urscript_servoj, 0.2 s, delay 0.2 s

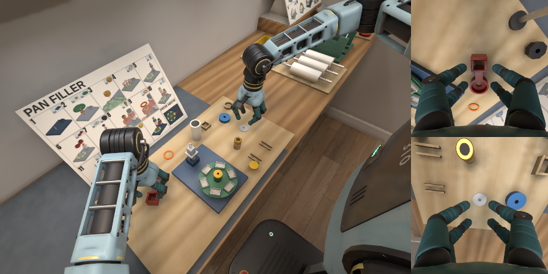R joints 91 50 -110 108 -96 71 -129, 442 -199 72, 0 0 -100, 99 13 0, 30, tips 19 -23 131, 19 23 131, -19 23 131, -19 -23 131. L joints 54 42 -63 93 -116 92 83, 494 204 61, 0 0 -100, 78 62 0, 43, tips 18 30 131, 19 -30 131, -19 -29 131, -19 29 131. Torso joints 713. Base. Camera 204 261 608, 43 -43 -79, -74 -67 -3
servoj([1.5857, 0.8760, -1.9237, 1.8855, -1.6721, 1.2397, -2.2485]) # right
rq_move(186) # right
set_thumb([0.019, -0.023, 0.131]) # right
set_index([0.019, 0.023, 0.131]) # right
set_middle([-0.019, 0.023, 0.131]) # right
set_ring([-0.019, -0.023, 0.131]) # right
servoj([0.9457, 0.7295, -1.1037, 1.6263, -2.0216, 1.6107, 1.4534]) # left
rq_move(157) # left
set_thumb([0.018, 0.030, 0.131]) # left
set_index([0.019, -0.030, 0.131]) # left
set_middle([-0.019, -0.029, 0.131]) # left
set_ring([-0.019, 0.029, 0.131]) # left
set_torso([0.713])
set_base([0.000, 0.000, 0.0000])

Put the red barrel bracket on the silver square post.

servoj([1.5635, 0.8763, -1.9341, 1.8735, -1.6898, 1.2173, -2.2597]) # right
set_thumb([0.019, -0.024, 0.131]) # right
set_index([0.019, 0.023, 0.130]) # right
set_middle([-0.019, 0.022, 0.130]) # right
set_ring([-0.019, -0.022, 0.130]) # right
rq_move(156) # left
set_base([0.000, 0.000, -0.0003])
